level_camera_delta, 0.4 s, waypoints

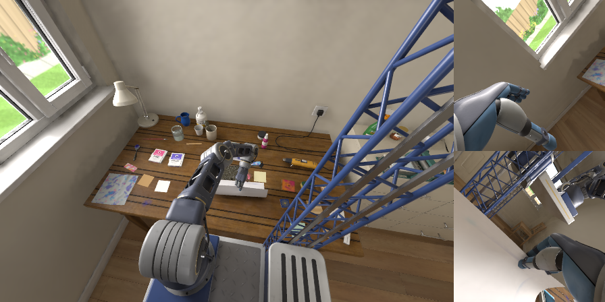R 76 865 452, -14 91 -39, -36 -41 -84, 0, tips 13 36 106, 14 45 106, 5 37 56, -8 35 50. L -537 369 115, 0 100 0, 99 0 -17, 81, tips 13 10 103, 18 -89 104, 3 -89 105, -11 -90 102. Camera 964, 0 77 64, 100 0 0

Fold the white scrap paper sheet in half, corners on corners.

R500503508504499500500t500511497i502492497m500501500r500500500 L500500500500500500500
